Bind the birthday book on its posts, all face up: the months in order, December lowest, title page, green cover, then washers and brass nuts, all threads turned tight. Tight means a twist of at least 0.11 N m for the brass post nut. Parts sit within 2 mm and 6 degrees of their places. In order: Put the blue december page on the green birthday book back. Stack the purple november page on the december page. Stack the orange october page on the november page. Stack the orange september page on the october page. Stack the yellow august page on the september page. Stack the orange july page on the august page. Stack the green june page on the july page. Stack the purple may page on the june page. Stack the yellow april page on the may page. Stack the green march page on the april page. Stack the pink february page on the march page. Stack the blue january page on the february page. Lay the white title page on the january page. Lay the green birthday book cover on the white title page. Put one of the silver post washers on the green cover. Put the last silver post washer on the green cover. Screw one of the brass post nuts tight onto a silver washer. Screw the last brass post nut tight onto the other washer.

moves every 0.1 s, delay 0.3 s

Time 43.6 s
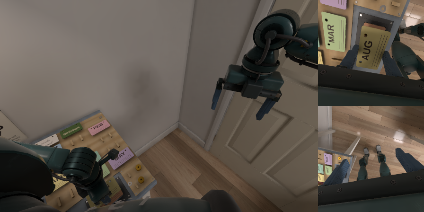C543 R555572322500600500594500466110e607528269 L453639288500600500565500424057e383558286 E520543

hold
hold
hold
L500498500
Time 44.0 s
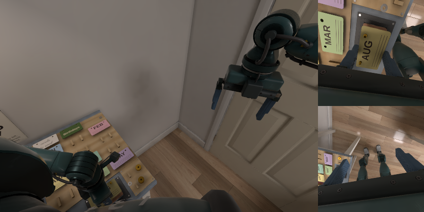C543 R555572322500600500594500466110e607528269 L453642288499600500565501424057e383560286 E520543

L499495500
L500498501
L500504500
L500505500
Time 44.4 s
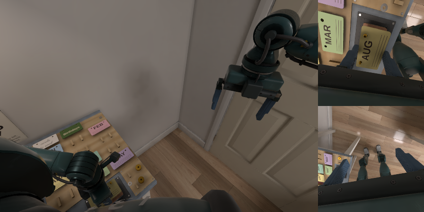C543 R555572322500600500594500466110e607528269 L453641288499600500565500424057e383560286 E520543

hold
hold
hold
L500509500
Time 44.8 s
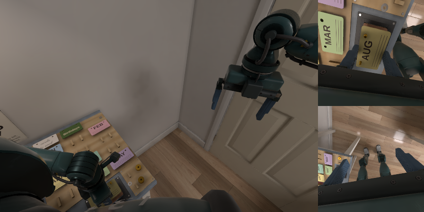C543 R555572322500600500594500466110e607528269 L453642288499600500565500424057e383560286 E520543

L500518500
L500519500
L500514500
L500508500
hold
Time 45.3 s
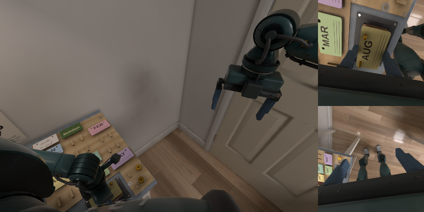C543 R555572322500600500594500466110e607528269 L453647288499600500565500424057e384563286 E520543

L500501500
hold
L500501500500500500510
L500501500500500500509
hold
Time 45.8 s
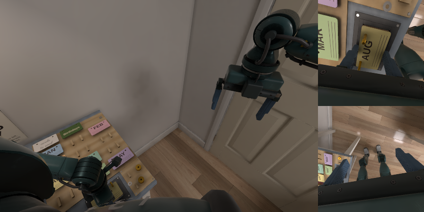C543 R555572322500600500594500466110e607528269 L453650288499600500565500424057e385564286 E520543

hold
L500498500
L500488500
L497477502
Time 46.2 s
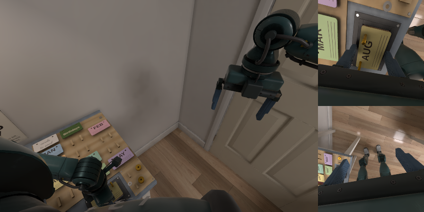C543 R555572322500600500594500466110e607528269 L453650288499600500565500424066e385564286 E520543

L486468507
L472466513
L459478519
L451493522
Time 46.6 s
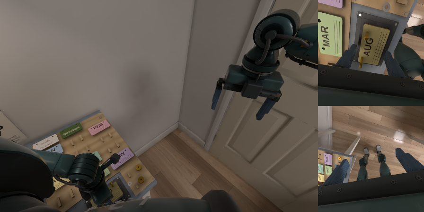C543 R555572322500600500594500466110e607528269 L451642289499600500565500424066e382557286 E520543

L448503524
L447506525
L447507525501500500500
L447508524
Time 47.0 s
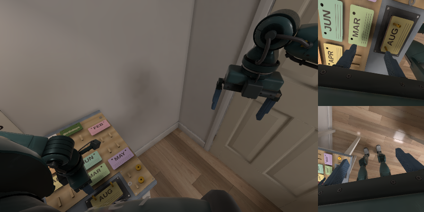C543 R555572322500600500594500466110e607528269 L431637298499600499565500424066e376535280 E520543

L447509524
L448509524500500500500
L453508522
L458506519
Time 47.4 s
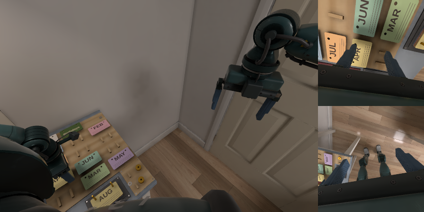C543 R555572322500600500594500466110e607528269 L409640308499600500565500424066e376526277 E520543

L470505513
L481503509
L491502504
hold
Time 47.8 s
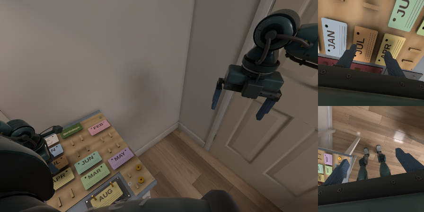C543 R555572322500600500594500466110e608528269 L391643316500600500565500424066e376526277 E520543

hold
hold
L500510500
L500519500
L500521499
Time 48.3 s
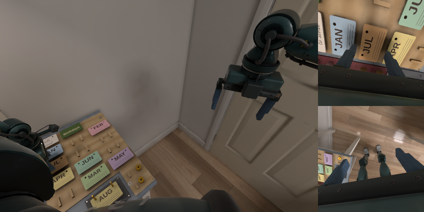C543 R555572322500600500594500466110e607528269 L389644317500600500565500424066e376527277 E520543

L500516500
L501509500
hold
hold
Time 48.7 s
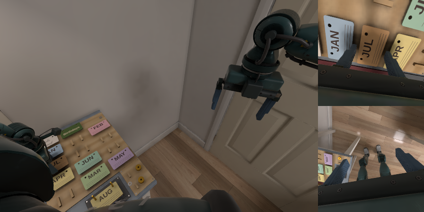C543 R555572322500600500594500466110e607528269 L389651317500600499565500424066e376533279 E520543

hold
L499500500500500499483
hold
hold
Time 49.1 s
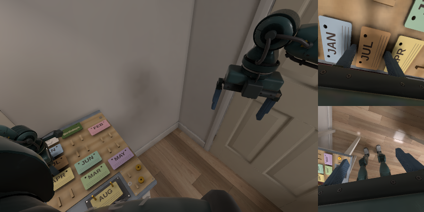C543 R555572322500600500594500466110e607528269 L389652317499600500565500424066e376534279 E520543

hold
hold
hold
L502494499
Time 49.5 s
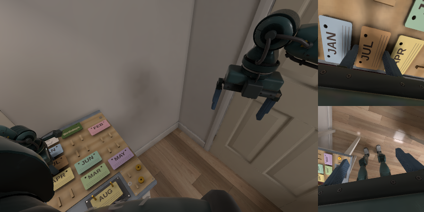C543 R555572322500600500594500466110e607528269 L389652317500600500565499424057e376534279 E520543

L504485498
L514481494
L531483487
L544486481e499493495
L549488477
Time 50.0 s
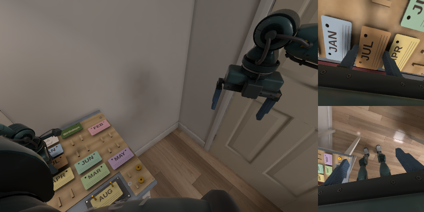C542 R554575326500600500594500465110e606530273 L390650320500600500565500424057e374532282 E520543

L550489477
L550490477
L550491478
L550492478
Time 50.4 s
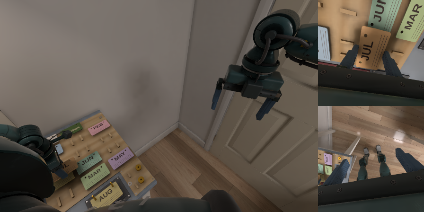C543 R555572322500600500594500466110e607528269 L411642307500600500565500424057e375528277 E520543

L550493477
L550496477
L547499479
L542501481
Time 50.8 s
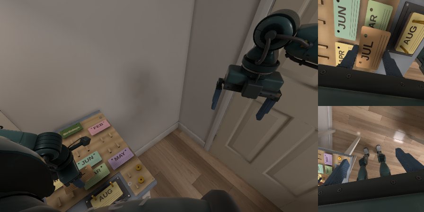C543 R555572322500600500594500466110e607528269 L432638298500600500565500424057e376536280 E520543

L533502484
L523502489
L513501494
L505501497
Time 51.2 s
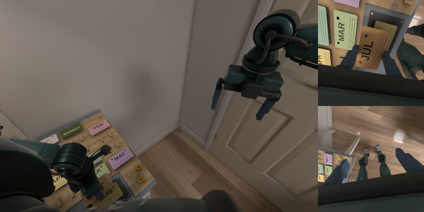C543 R555572322500600500594500466110e607528269 L450637290501600501565500424057e380553285 E520543

L501500499
hold
hold
L500505500
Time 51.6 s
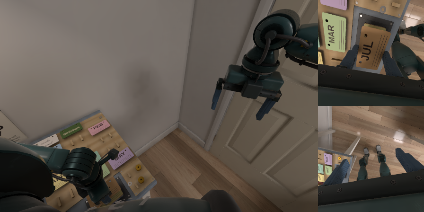C543 R555572322500600500594500466110e607528269 L453638288501600500565500424057e382558286 E520543

L499510500
L499511500
L500510500
L500506500
hold
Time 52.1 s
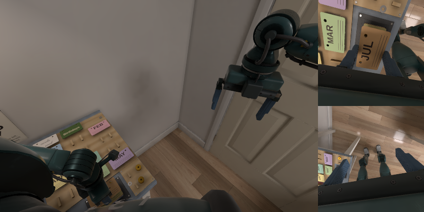C543 R555572322500600500594500466110e607528269 L453640288501600500565500424057e382559286 E520543

hold
hold
L500508500
L500516500
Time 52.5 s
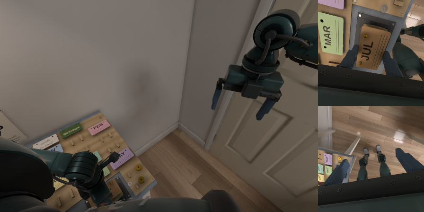C543 R555572322500600500594500466110e607528269 L453642288501600500565500424057e383560286 E520543

L500517500
L500513500
L500507500
hold
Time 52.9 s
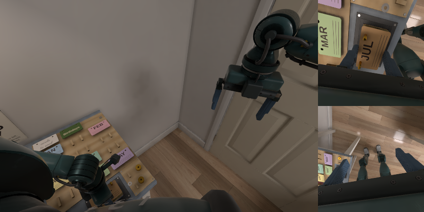C543 R555572322500600500594500466110e607528269 L453647288501600500565500424057e384563285 E520543

L500501500
hold
L500501500500500500510
L500501500500500500508
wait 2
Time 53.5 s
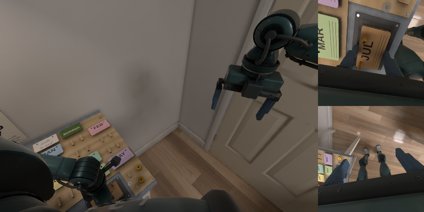C543 R555572322500600500594500466110e607528269 L453649288501600500565500424057e384564285 E520543

L500498500
L500489501
L498479504
L488473514
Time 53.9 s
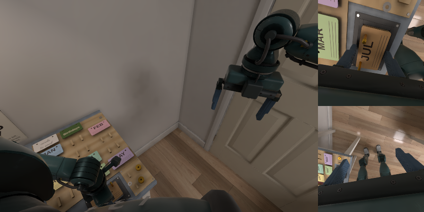C543 R555572322500600500594500466110e607528269 L453649288501600500565500424065e384564285 E520543

L477474526
L470486536
L466498541
L463506543
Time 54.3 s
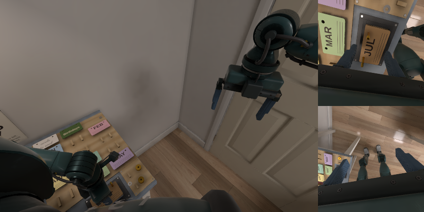C543 R555572322500600500594500466110e607528269 L450641292501600500565500424065e380553285 E520543

L464509541
L468509537
L472508533
L479506524
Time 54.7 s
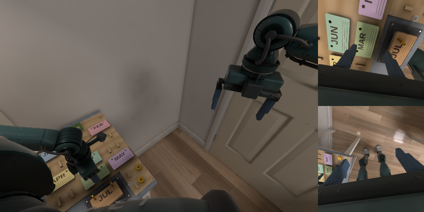C543 R555572322500600500594500466110e607528269 L435640309500600500565500424065e378544283 E520543

L487504515
L495502507
hold
L500500500499500500500
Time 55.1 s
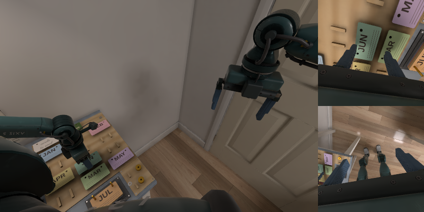C543 R555572322500600500594500466110e607528269 L425643321500600500565499424065e378544283 E520543

hold
hold
L500510499501500501500
L500520499
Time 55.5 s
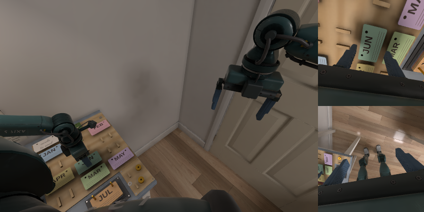C543 R555572322500600500594500466110e607528269 L424644322500600499565499424065e378544283 E520543

L500521500
L500516500
L500509500
hold
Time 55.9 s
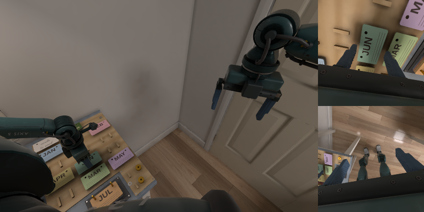C543 R555572322500600500594500466110e607528269 L424649322500600500565500424065e379548284 E520543

hold
hold
L499499500500500500484
hold
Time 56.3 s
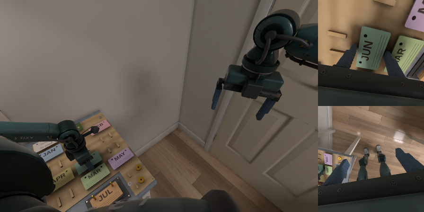C543 R555572322500600500594500466110e607528269 L424652322500600500565500424065e380550285 E520543

L500500500
hold
L501495499
L501485498
L508476492
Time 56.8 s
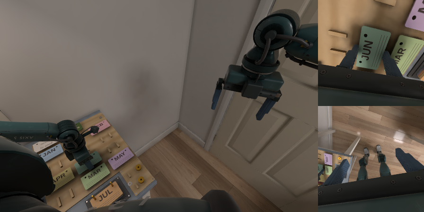C543 R555572322500600500594500466110e607528269 L424652322500600500565500424057e380550285 E520543

L519472479
L528475468
L532481462
L535489459
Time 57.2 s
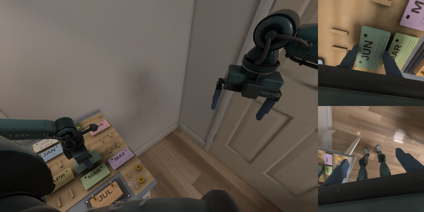C542 R554575326500600500594500465110e606530273 L425648324500600500565500424057e377547288 E520543

L536494458
L534498461
L531501464e509526509
L525503472e508524508
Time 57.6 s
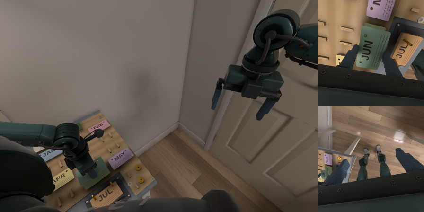C543 R555572322500600500594500466110e607528269 L440637304500600500565501424057e378546284 E520543

L517502482
L509502489
L503501495
hold
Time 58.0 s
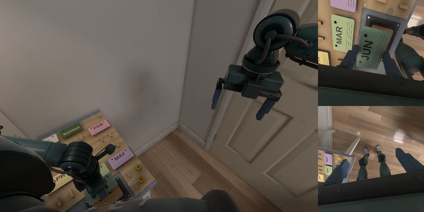C543 R555572322500600500594500466110e607528269 L452637290500600500565500424057e382556286 E520543

hold
hold
L500504500
L500509500
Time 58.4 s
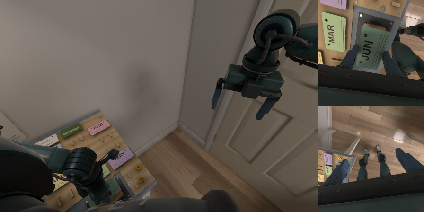C543 R555572322500600500594500466110e607527269 L453638288500600500565500424057e382557286 E520543

L500511500
L500510500
L500506500
hold
hold
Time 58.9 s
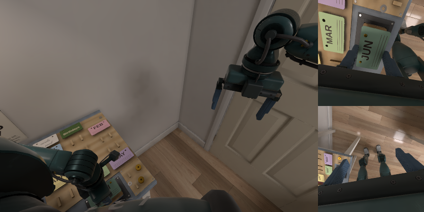C543 R555572322500600500594500466110e607527269 L453641288500600500565500424057e383560286 E520543

L500507500
L499514500
L500515500
L500512500
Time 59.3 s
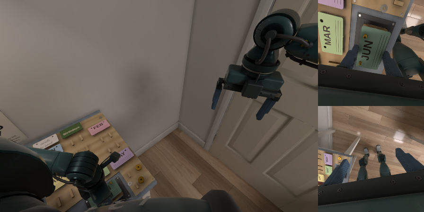C543 R555572322500600500594500466110e607527269 L453642288500600500565500424057e383560286 E520543

L500507500
hold
hold
L500500500
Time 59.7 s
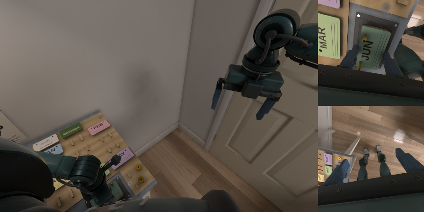C543 R555572322500600500594500466110e608527269 L453648288500600500565500424057e384563286 E520543

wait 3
L500500500500500500510
L500500500500500500508
hold
hold
L500497500
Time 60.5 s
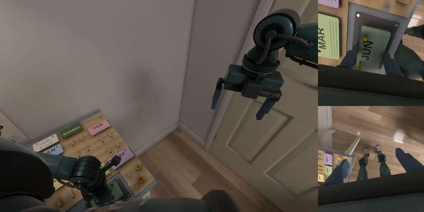C543 R555572322500600500594500466110e607528269 L453648288500600500565500424065e384563286 E520543

L500488501
L501479506
L503472518
L505473532
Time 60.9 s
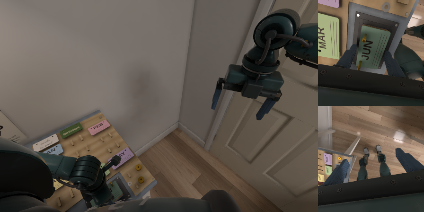C543 R555572322500600500594500466110e607527269 L453646288500600500565500424065e384562286 E520543

L506485543
L506500549
L507508551
L507511548
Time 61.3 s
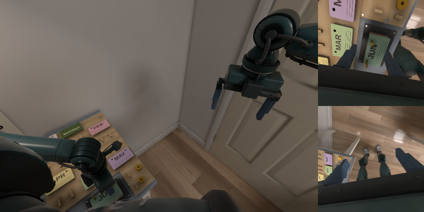C543 R555572322500600500594500466110e607528269 L455637300500600500565500424065e384559289 E520543

L506512543500500500500
L504511534
L503508523
L502505513
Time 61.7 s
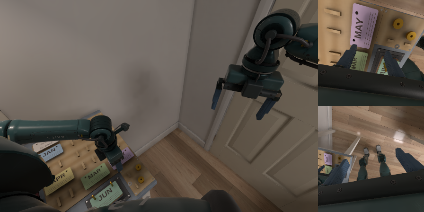C543 R555572322500600500594500466110e607527269 L457641320500600499565500424065e391565295 E520543

L501502506
L500500502
hold
hold
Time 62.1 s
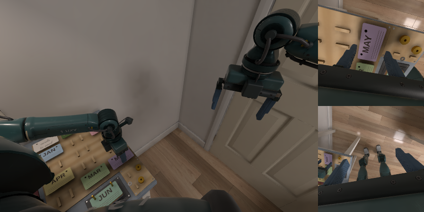C543 R555572322500600500594500466110e607527269 L458644327500600500565500424065e394567297 E520543

L500510500
L499520500
L499521500
L500516500
L500509499
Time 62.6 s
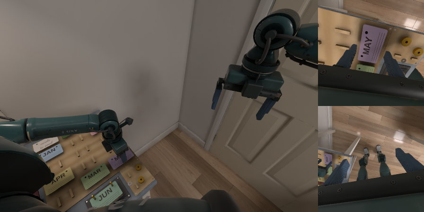C543 R555572322500600500594500466110e607528269 L458647327500600500565500424065e394569297 E520543

hold
L499500500501500500500
hold
L500500500
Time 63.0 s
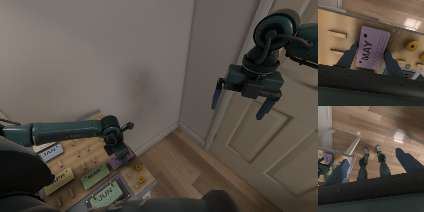C543 R555572322500600500594500466110e607527269 L458652327500600500565500424065e395571296 E520543

L500500500500500500484
hold
hold
hold
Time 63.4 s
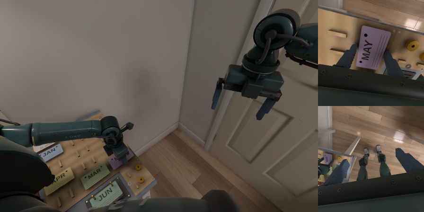C543 R555572322500600500594500466110e607528269 L458652327500600501565501424059e395571296 E520543

L500498500
L500490500
L500480498
L499471487
L497466475
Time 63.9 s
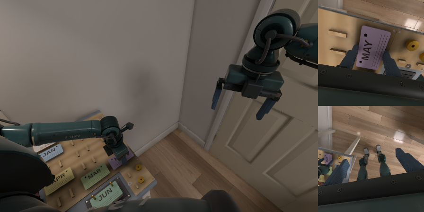C543 R555572322500600500594500466110e607528269 L458651327500600500565501424057e395570296 E520543

L495472462
L494484453
L493494449
L493500449
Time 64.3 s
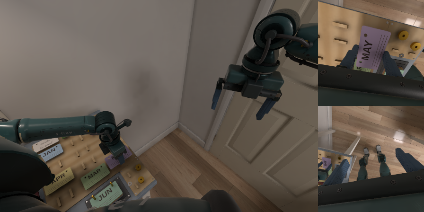C543 R555572322500600500594500466110e607528269 L457639320500600501565501424057e389563293 E520543

L494503454
L495505461
L496505472
L498503482
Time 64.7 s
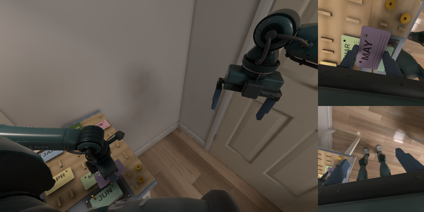C543 R555572322500600500594500466110e607528269 L454636299500600501565501424057e383558288 E520543

L499501491
hold
hold
hold
